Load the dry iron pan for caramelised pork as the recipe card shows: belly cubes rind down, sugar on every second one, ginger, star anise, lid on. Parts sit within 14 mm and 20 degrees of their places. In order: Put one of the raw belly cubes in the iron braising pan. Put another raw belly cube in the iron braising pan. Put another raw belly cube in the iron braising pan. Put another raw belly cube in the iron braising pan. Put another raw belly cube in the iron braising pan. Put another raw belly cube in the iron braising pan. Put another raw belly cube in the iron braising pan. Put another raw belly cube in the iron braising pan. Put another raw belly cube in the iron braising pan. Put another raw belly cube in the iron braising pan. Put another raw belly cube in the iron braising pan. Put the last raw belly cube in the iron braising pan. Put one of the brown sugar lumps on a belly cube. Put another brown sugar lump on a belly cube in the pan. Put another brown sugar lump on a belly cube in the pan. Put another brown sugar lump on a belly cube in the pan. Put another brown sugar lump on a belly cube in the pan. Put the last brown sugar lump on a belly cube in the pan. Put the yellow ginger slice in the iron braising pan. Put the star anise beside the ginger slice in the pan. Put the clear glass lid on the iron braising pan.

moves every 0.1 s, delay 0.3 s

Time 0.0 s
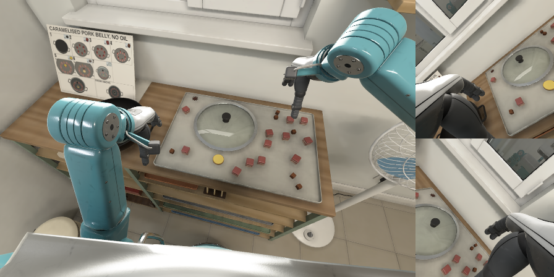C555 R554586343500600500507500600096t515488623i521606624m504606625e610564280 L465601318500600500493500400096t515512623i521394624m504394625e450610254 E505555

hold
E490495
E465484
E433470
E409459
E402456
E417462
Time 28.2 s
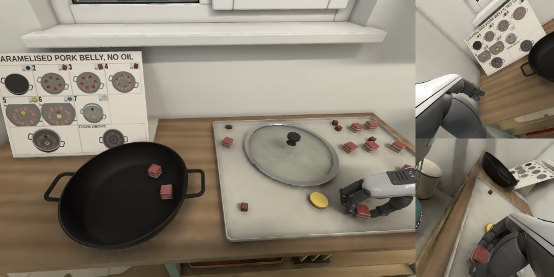C542 R590603305500600500404500529028t515525625i521567626m504569626e632536236 L398543253500600500544500410096t515512623i521394624m504394625e375545192 E474542

R500490500t501511497i500492497m500498498
R499478500500499500500t501515496i500490497m500496498
R491464501500498500500
R480456504500497500500m500495499e501495506
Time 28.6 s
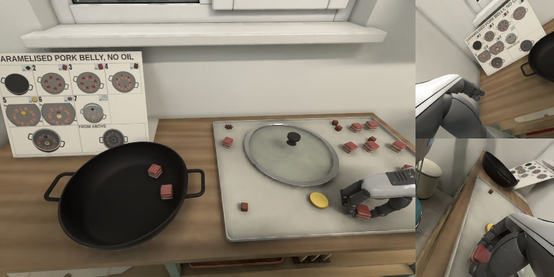C542 R590603305500600500404500529026t515525625i521566626m504567626e632536236 L398543253500600500544500410096t515512623i521394624m504394625e375545192 E474542

R465460507500494500500e504497521
R451470510500491500500
R442482511500490500500
R438491512500490500500
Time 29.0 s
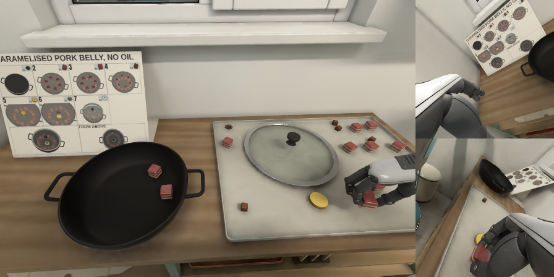C542 R586590306500600500404500526023t515527624i522565625m504566625e632533236 L398543253500600500544500410096t515512623i521394624m504394625e375545192 E474542

R437496512500490501500
R437498513500490501500
R437499513500489501500
R437500512500489501500
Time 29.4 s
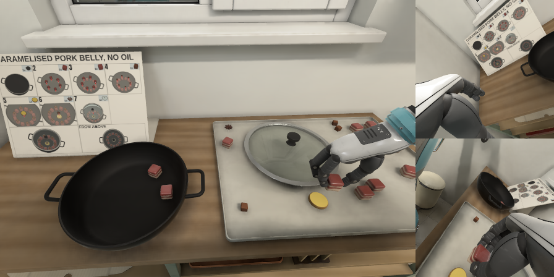C542 R563581310501600500401501513023t515527624i522565625m504566625e633533257 L398544253500600500544500410096t515512623i521394624m504394625e375546192 E474542

R438500512500490501500
R438500513501490501500
R437500513501490501500e446515557
R437500512501490500500e440509550
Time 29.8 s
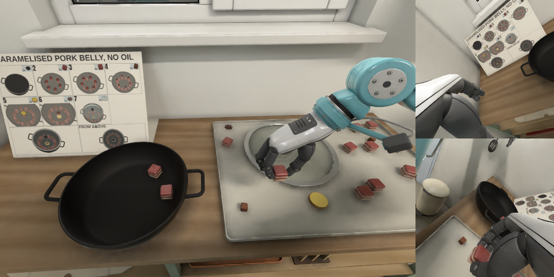C542 R536580315501600499400501497023t515527624i522565625m504566625e624539289 L398543253500600500544500410096t515512623i521394624m504394625e375546192 E474542

R438500512501490500500e439507541
R438500513501489501500e437506533
R438500513500489501500e435504526
R438500513501490501500e434502520
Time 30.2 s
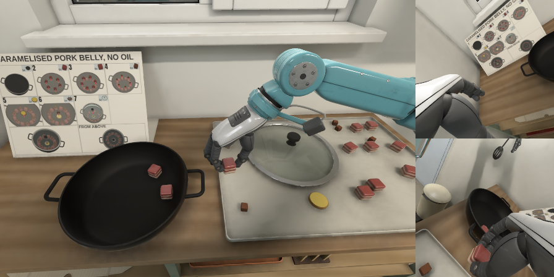C542 R509580320501600500402501482023t515527624i522565625m504566625e601546314 L398543253500600500544500410096t515512623i521394624m504394625e375545192 E474542

R438501513501490500500e433500513
R438502514501490500500e432498506
R439502514501490501500e431497499
R441505513501490501500e432496493
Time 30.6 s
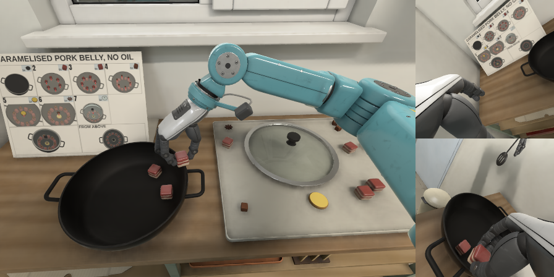C542 R483580325500600499406500467023t515527624i522565625m504566625e573548325 L398543253500600500544500410096t515512623i521394624m504394625e375545192 E474542

R449508512501491501500
R459510510501493501500
R474511507501496501500
R486511505502498501500
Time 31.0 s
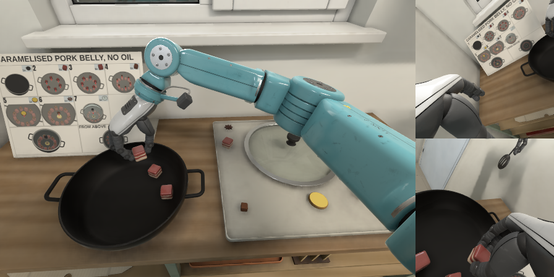C542 R456581330501600499412500453023t515527624i522565625m504566625e543547325 L398543253500600500544500410096t515512623i521394624m504394625e375546192 E474542

R495507504
R499503502
hold
R500500501500500500500
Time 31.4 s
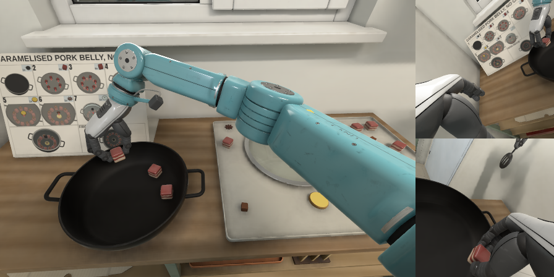C542 R444585332500600499415500447023t515527624i522565625m504566625e526547320 L399543253500600500544500410096t515512623i521394624m504394625e375545192 E474542

hold
hold
hold
R501506500
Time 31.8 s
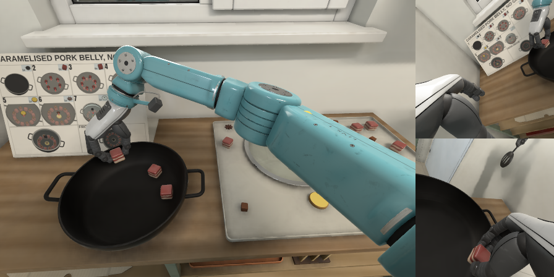C542 R443586332500600500415500447023t515527624i522565625m504566625e526547320 L398543253500600500544500410096t515512623i521394624m504394625e375545192 E474542

R501514500t502513497i499491497
R500523500
R500528500
R500527500
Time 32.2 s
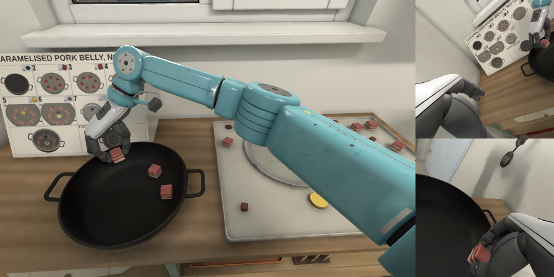C542 R443587332500600500415500447023t515527624i522565625m504566625e526547320 L398543253500600500544500410096t515512623i521394624m504394625e375545192 E474542

R500523500
R500516500
R500511500t501510498i499493499m500497499
R500506500t500503500i500498500m500499500
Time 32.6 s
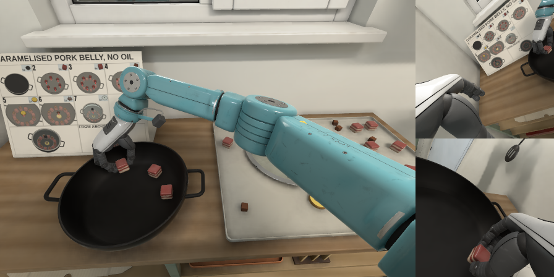C542 R443598332500600500415500447023t516527624i521565625m504565625e526553319 L398543253500600500544500410096t515512623i521394624m504394625e375545192 E474542

R500503500t500499500i500501500m500501500
Rt500499500
R500498500t500499500i500502500m500502500
R500489500t500498500i500502500m500503500
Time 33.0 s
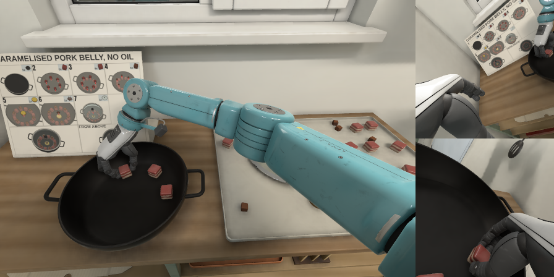C542 R443603332500600500415500447024t516526624i521565626m504566626e526556318 L398543253500600500544500410096t515512623i521394624m504394625e375545192 E474542

R502478501t500496500i500505500m500506500e504486504
R511465504500504501500
R523458508499510501500t500500499i500502500m500501500
R540464514498516502500t500498500i500503500m500502500
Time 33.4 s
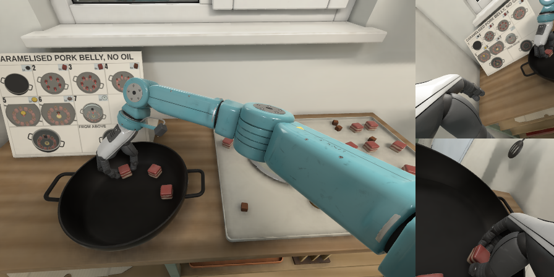C542 R443601332500600500415500447029t515524625i521567626m504568626e526555318 L399543253500600500544500410096t515512623i521394624m504394625e375545192 E474542

R552475519498521504500
R559486521498524504500e576499508
R561493521498524504500e575499500
R561498521499524505500e573502492
